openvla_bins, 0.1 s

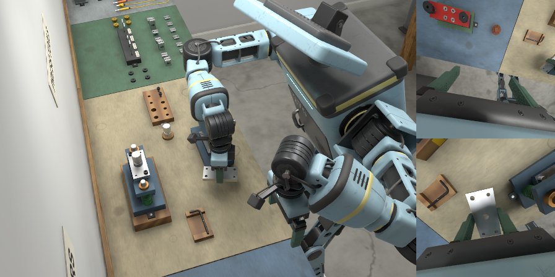R 38 106 1405, 3 69 72, 6 -72 69, 50. L 171 183 1005, 4 69 72, -30 -68 67, 110. Base. Camera 2060, -4 -69 -72

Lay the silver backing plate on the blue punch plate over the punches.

126 110 129 129 143 144 92 128 128 128 128 128 128 255 128 128 128
